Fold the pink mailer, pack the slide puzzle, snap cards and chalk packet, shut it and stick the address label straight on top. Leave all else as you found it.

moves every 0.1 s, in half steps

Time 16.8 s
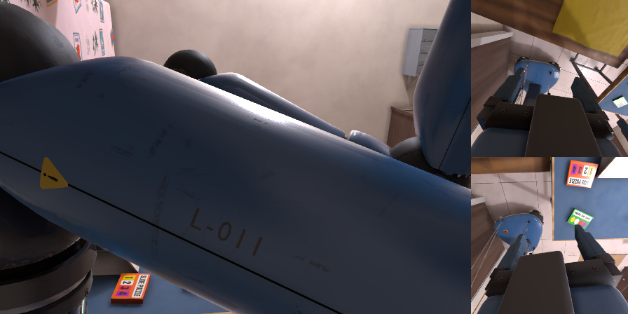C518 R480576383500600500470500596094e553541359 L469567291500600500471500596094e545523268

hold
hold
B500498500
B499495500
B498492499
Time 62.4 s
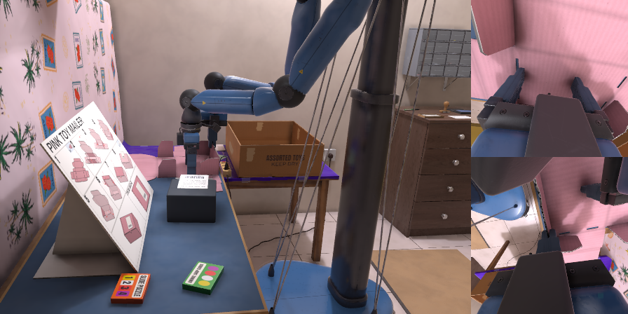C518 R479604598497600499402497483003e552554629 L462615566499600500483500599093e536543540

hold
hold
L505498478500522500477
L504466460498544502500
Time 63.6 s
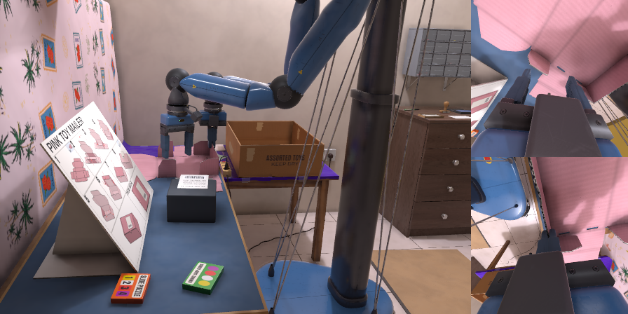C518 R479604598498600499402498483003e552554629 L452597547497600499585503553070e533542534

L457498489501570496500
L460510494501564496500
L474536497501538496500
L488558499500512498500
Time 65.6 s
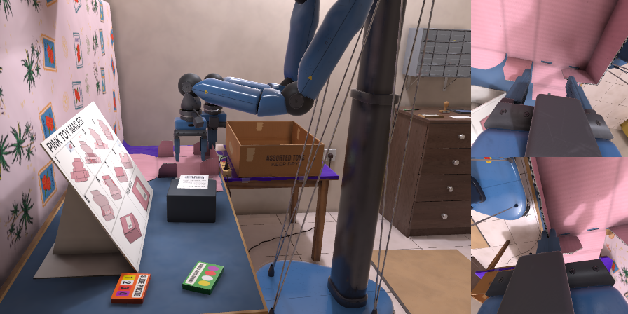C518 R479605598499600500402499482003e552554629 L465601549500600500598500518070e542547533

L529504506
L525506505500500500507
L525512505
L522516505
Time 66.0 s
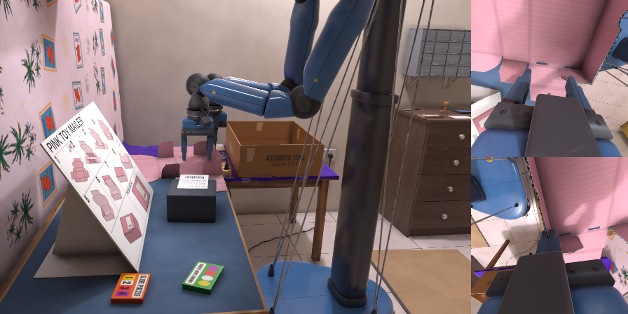C518 R479605598499600500402499481004e553554630 L469601550498600500598502518071e547549533

L517518506
L513522507499500496500
hold
hold
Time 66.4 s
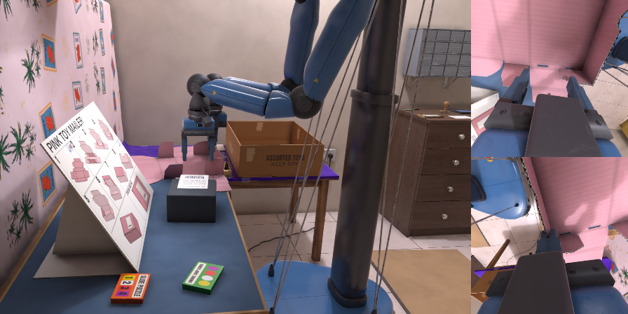C518 R479605598499600500402499481004e552554629 L470601551499600500598501518075e548549533

hold
R496518499500496498500 L506506499500490498500
R496516499500486498500 L505494497500482498500
R496516499500490500500 L517494497
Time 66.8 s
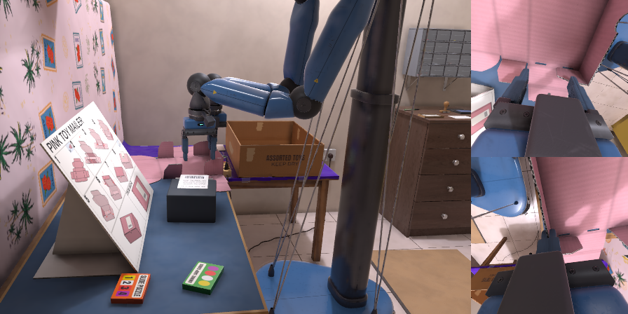C518 R479605598500600500403500475003e552554629 L471600551500600500597500525077e548549533

R498514502500498500513 L522498501
R498508502500498500500 L516514501500498500500
R498500502 L504524501
L500524500
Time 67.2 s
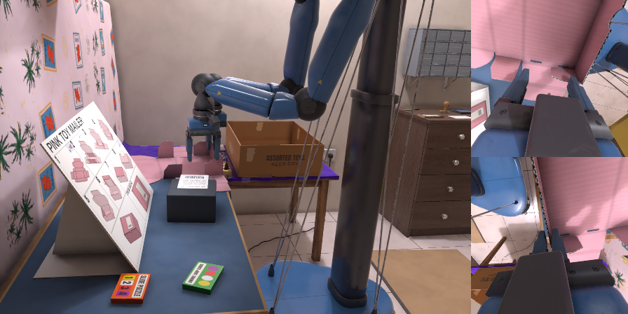C518 R479605598500600500403500474016e552554629 L474601551500600500596500526076e551550532

R499500496
R505498478
R509496459
R510496451 L502520500
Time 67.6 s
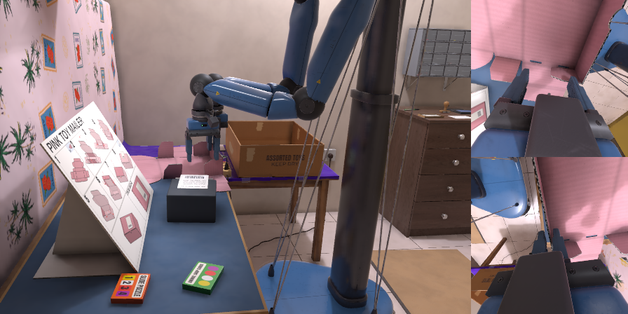C518 R480605592500600500404500474016e551554629 L474601551502600501597498526076e550550532

R510498453
R506500473
hold
R498500500
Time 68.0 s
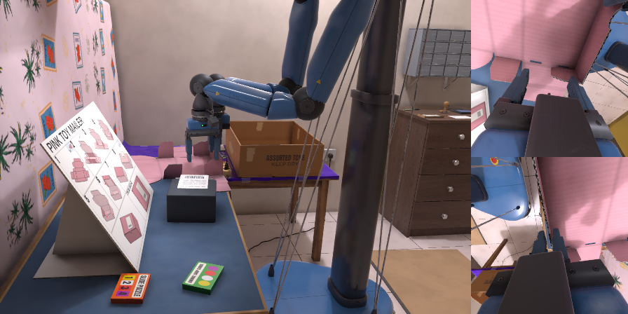C518 R482604587500600500404500474016e550553627 L474601551502600501597498526076e550550532

R498500500500500500484
hold
hold
hold
hold
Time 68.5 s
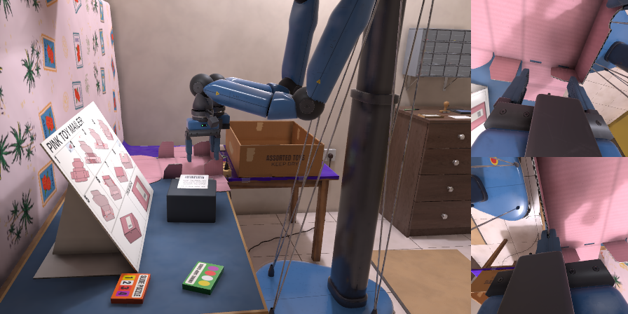C518 R482604587499600500404500474004e550553627 L474601551502600501597498526077e550550532

hold
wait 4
R500504502 L500516500499500506460
R498510502 L498494498499500506460
R498520502 L490472490497498503460
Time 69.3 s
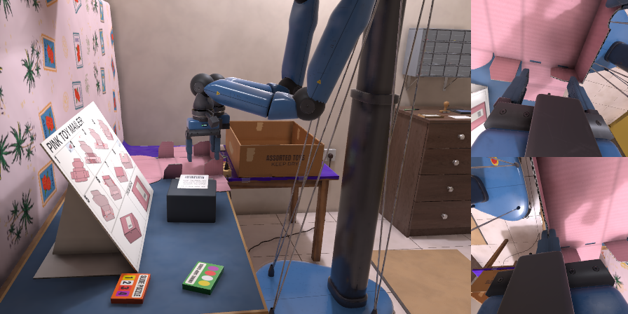C518 R482604587500600500403500475003e550553627 L474600551501600501597498526077e551550532

R498528502 L463468462
R498536502 L438482434500500500460
R498538502 L425496421500500500460
L424508423500500500460
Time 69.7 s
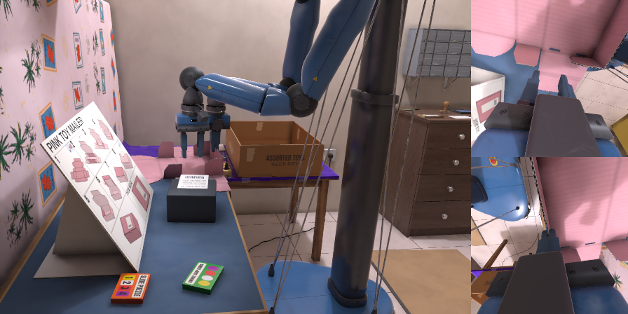C518 R482604587499600500403499475003e550553627 L466595540500600500596500526039e542547530

L444542445500500500463
L464570476
L475552521
L475516558
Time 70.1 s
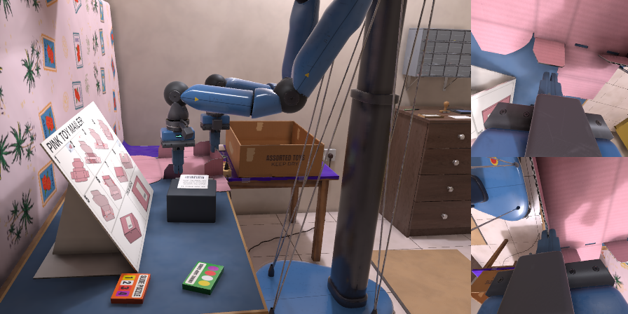C518 R482605587500600500403500475003e550553627 L456605533500600500596500526000e535544528

L477502569
L478506565
L480518555
L484528548
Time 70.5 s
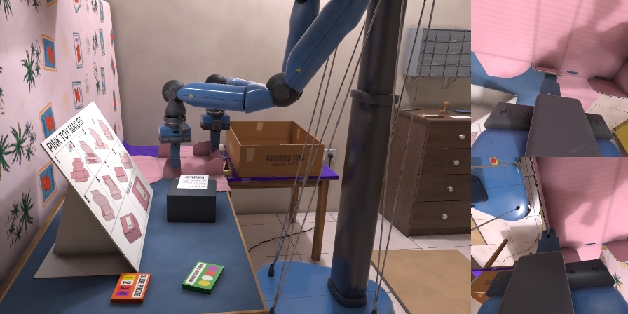C518 R482605587499600500403500475003e550553627 L452606547499600500596501526000e530540534

L486536536
L486536526
L491530514
L493518505500500498540
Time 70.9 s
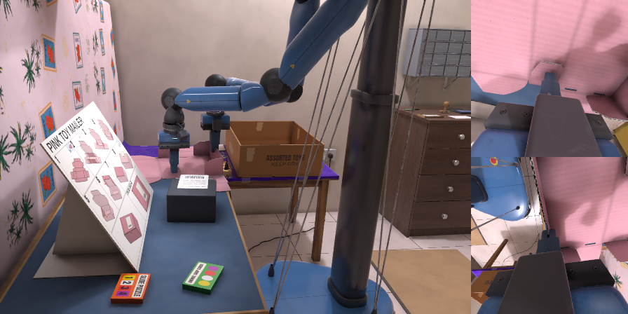C518 R482605587499600500403500475003e550553627 L450613553499600500596501526000e526538537

L498492491500500498540
L501468478500500500540
L502458470500500500540
L503454468500500498540
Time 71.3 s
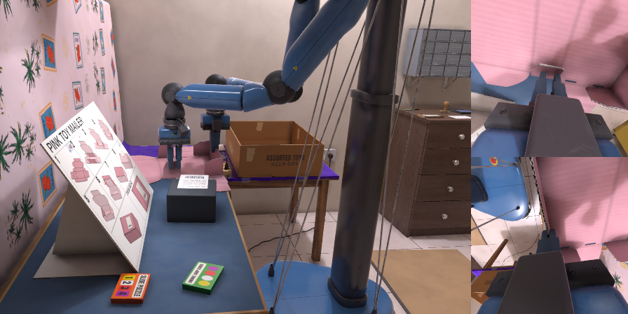C518 R482605587499600500403500474003e550553627 L451607549499600500596501526022e529540535

L498444471500500498540
L493440476500500500534
L493464486
L495492495
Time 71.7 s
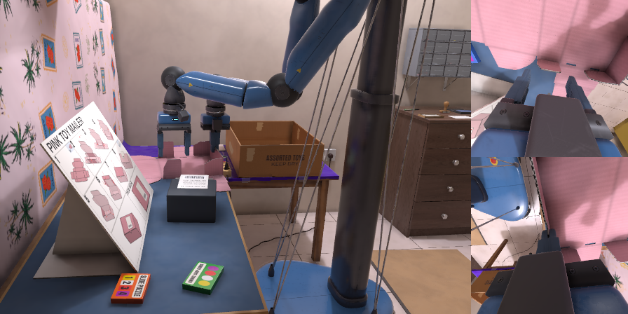C518 R482605587499600500403499474003e550553627 L452595544499600500596501526070e531541533

hold
hold
hold
hold
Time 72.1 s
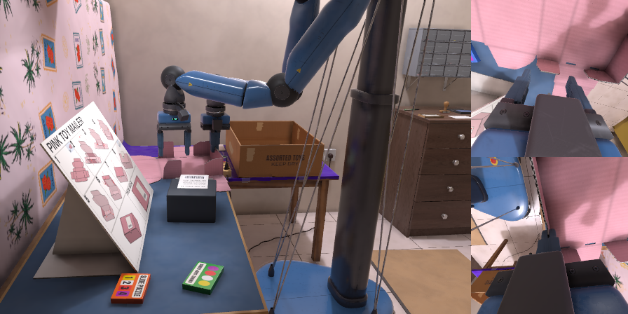C518 R482605587499600500403500474003e550553627 L452595544499600500596501526070e530541533

L492504500
L490506500
hold
hold
hold
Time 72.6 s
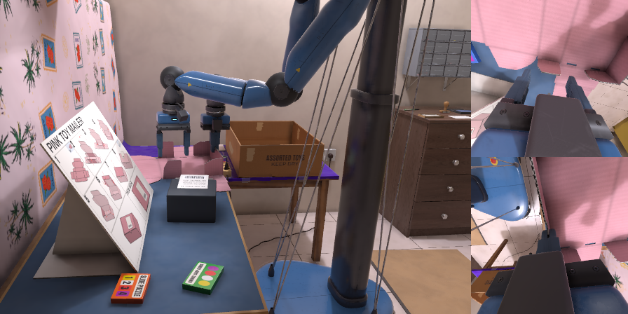C518 R482605587499600500403500474003e550553627 L451595544499600500596501526070e530541533

L492538500500502498500
L489572502
L493576503
L499558504
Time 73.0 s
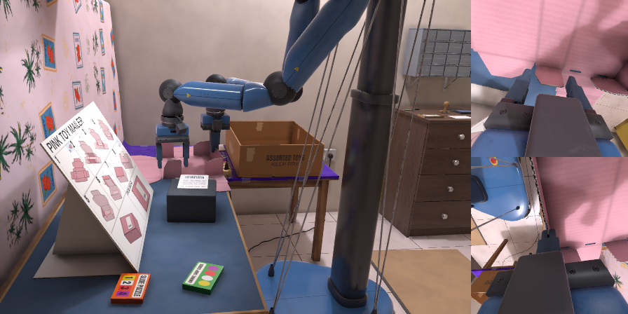C518 R482605587499600500403500474003e550553627 L451607544500600500597500526070e529540533

L507532504
L512508502
L514494503
L518490504
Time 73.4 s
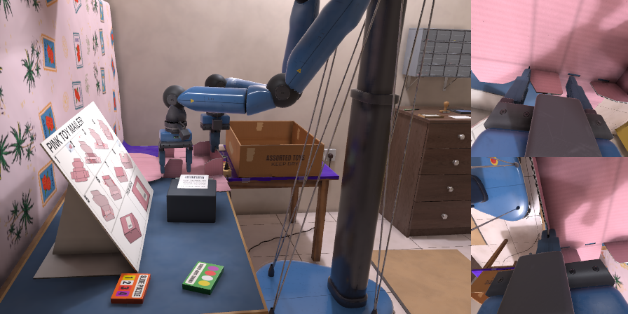C518 R482605587500600500403500474003e550553627 L453609545499600500597501526072e532542533

L519490506
L521492507
L518496504
L512504502
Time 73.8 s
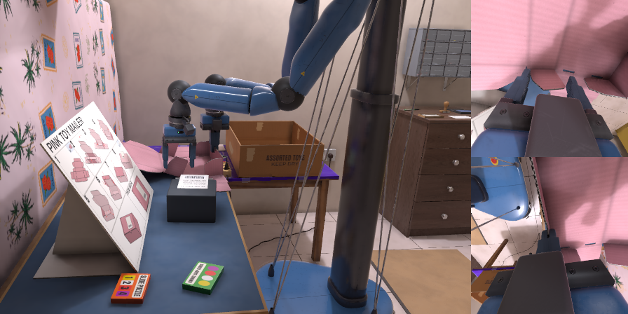C518 R481605587500600500403500474003e550553627 L455605546497600500597503526072e535543533

hold
hold
L518500504
L527492506
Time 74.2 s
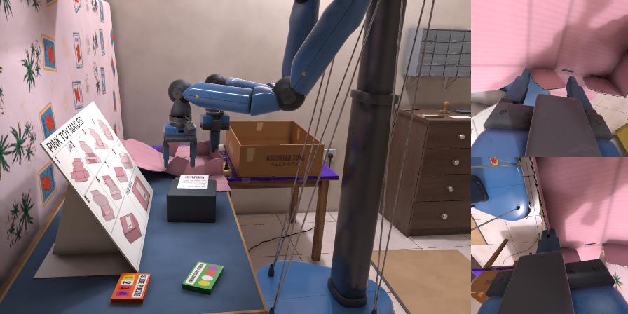C518 R481605587500600500403500474003e550553627 L456605546497600500597503526072e536544533

L533490507
L537492508
L539496508
L539500508
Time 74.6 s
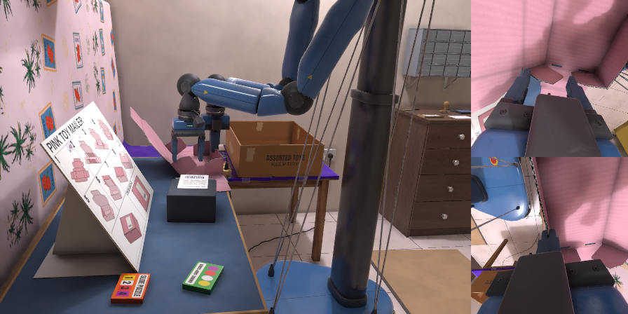C518 R482605587500600500403500474003e550553627 L462601547497600500597503526072e542547533

L539506508
L539510508
L535514507
L527514506499500494506
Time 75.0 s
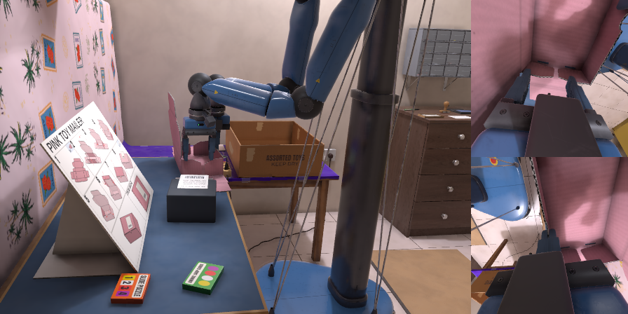C518 R482605587499600500403499474003e550553627 L471600550498600500597502526071e549549532

L522514505
L519518506
L515522507501502496500
L513526507
